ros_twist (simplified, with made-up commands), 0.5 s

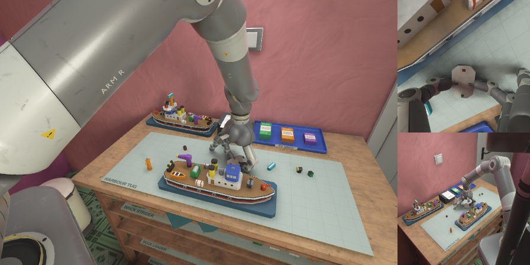R 661 65 16, 0 0 -100, 19 98 0, 43, tips 0 -35 159, 30 116 164, 0 31 162, -30 113 166. Base. Camera 191 -269 505, 56 64 -53, 73 -68 -5

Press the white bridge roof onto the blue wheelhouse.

twist: {linear: {x: 0.001, y: 0.000, z: -0.002}, angular: {x: 0.00, y: 0.00, z: 0.00}}
gripper: {position: 0.041}
thumb: {thumb_x: 0.000, thumb_y: 0.002, thumb_z: -0.002}
index: {index_x: 0.000, index_y: 0.023, index_z: -0.018}
middle: {middle_x: 0.000, middle_y: 0.006, middle_z: -0.002}
ring: {ring_x: 0.000, ring_y: 0.028, ring_z: -0.021}
cmd_vel: {linear: {x: 0.000, y: 0.000}, angular: {z: 0.000}}
